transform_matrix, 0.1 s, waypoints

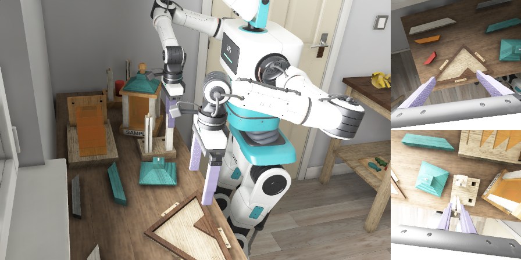R 349 26 146, 0 0 -100, 11 -99 0, 23. L 344 499 235, 6 0 -100, 2 -100 0, 128. Base. Camera 553 1229 816, -21 -84 -49, -98 20 8
right matrix: 0.994 0.111 0.000 0.349 0.111 -0.994 -0.004 0.026 -0.001 0.004 -1.000 0.146; gripper: 0.023
left matrix: 0.998 0.024 0.059 0.344 0.024 -1.000 0.000 0.499 0.059 0.001 -0.998 0.235; gripper: 0.128
base: 0.000 0.000 0.000

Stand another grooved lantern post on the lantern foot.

right matrix: 0.994 0.111 0.000 0.349 0.111 -0.994 -0.005 0.026 -0.001 0.004 -1.000 0.161; gripper: 0.000
left matrix: 0.999 0.021 0.049 0.344 0.021 -1.000 0.002 0.499 0.049 -0.001 -0.999 0.235
